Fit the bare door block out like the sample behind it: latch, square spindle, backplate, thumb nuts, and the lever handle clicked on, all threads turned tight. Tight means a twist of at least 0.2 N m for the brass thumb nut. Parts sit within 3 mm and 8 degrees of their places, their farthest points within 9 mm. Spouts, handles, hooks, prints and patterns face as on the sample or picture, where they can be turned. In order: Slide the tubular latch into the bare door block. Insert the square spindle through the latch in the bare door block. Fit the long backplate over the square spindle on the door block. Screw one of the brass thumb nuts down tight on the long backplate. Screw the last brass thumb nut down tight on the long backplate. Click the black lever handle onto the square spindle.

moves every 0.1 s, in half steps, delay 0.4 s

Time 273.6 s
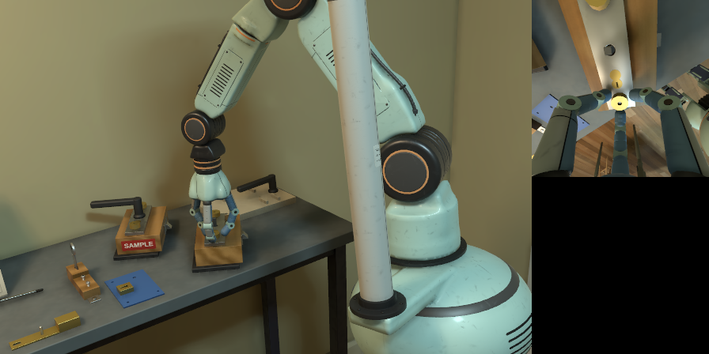C521 R459643550499600500581500441030t500477647i520511646m480511646e511514527

R500500500500590500500t500509496i490495495m510494495
R500500500500602500500t500516491i481489488m519488488
R501500498498606499500t500523486i473485481m527483481
R501498498498608499500t500523486i473485481m527483480
R500498500500606500500t500523487m526484481
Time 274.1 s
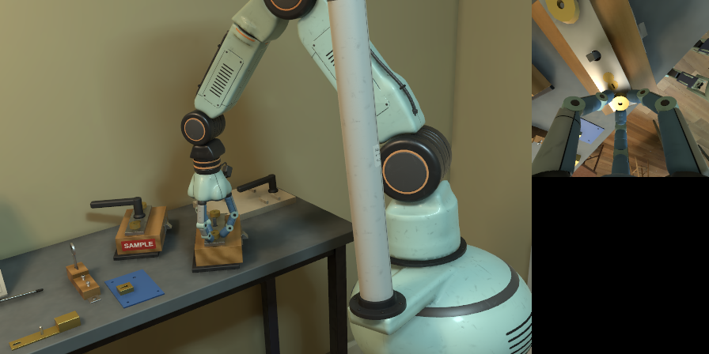C521 R459643550499600500553500415023t500481647i517510646m483511646e511514527

R500498500500608500500i474485482
R501496498500608500500
R500498500500608500500
R500498500500608500500
R500496500500608500500
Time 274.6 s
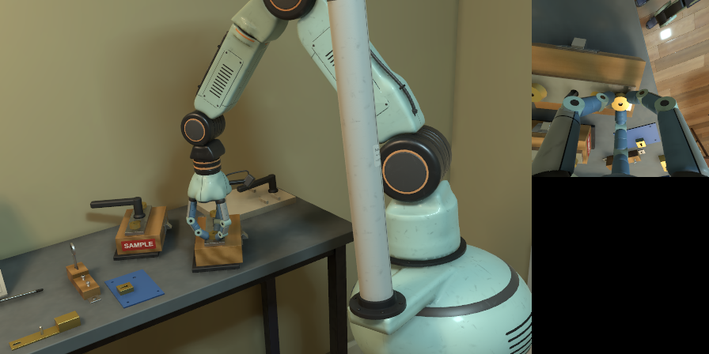C521 R459643550499600500458499409019t500483646i515509645m485509645e511514527

R500498500498608499500
R500498500498608499500
R500496500500608500500
R501496498500606500500
R500498500500596500500
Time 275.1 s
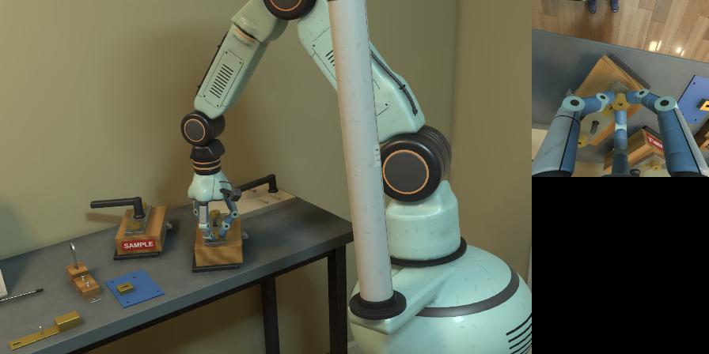C521 R459643550500600500401500487019t500483646i515509645m485509645e511514527

R500498500500584500500
R500496500500570500500t500520490i476487485m523484484
R502496501500560500500t500515493i481490490m518487489
R502498501500554500500i481490489
R501498498500552500500t500516492
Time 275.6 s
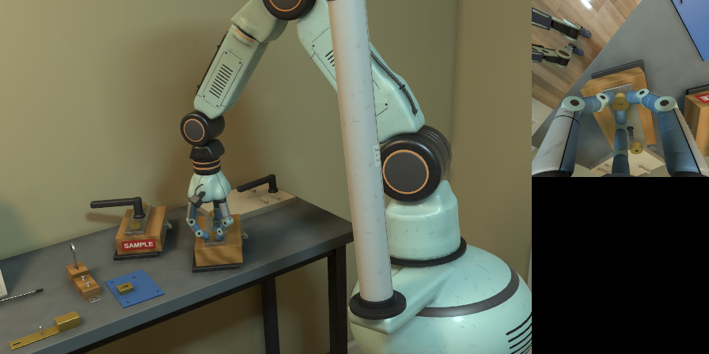C521 R459643550500600500431500573019t500483646i515508645m485510645e510514527

R501498498500554500500
R501498498500554500500
R500498500500554500500
R500498500500554500500t500518490i477489486m520484486
R500498500500554500500t500521489i474489484m522482484
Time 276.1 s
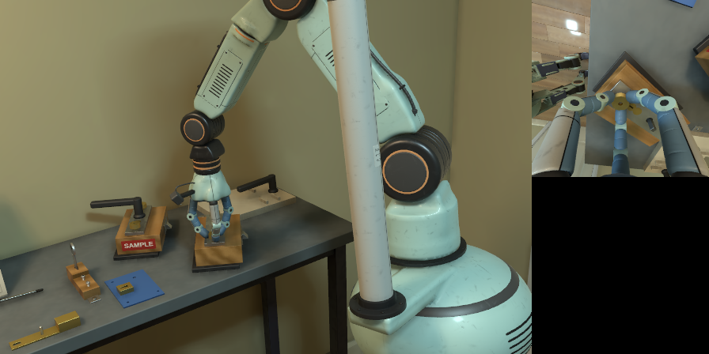C521 R459643550500600500479500598019t500482646i516508646m485510646e511514527

R500498500500552500500t500523487i471488481m524480481
R500498500500538500500i470490481m523478481
R503498499500524500500m522476480
R503498499500520500500i470494482m521475480
R503498499500518500500
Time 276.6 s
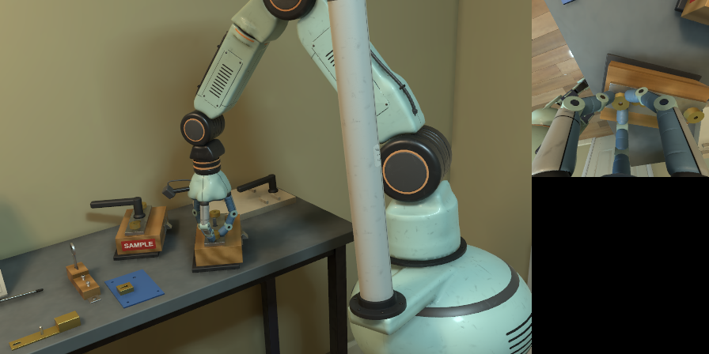C521 R459643550500600500529501596019t500483646i517505645m487512645e511514527

R503498499500518500500i469495481m520473480
R503498499500518500500
R503498499500518500500i469496481m520472480
R503498499500518500500
R503498499500518500500i469495482m519471480
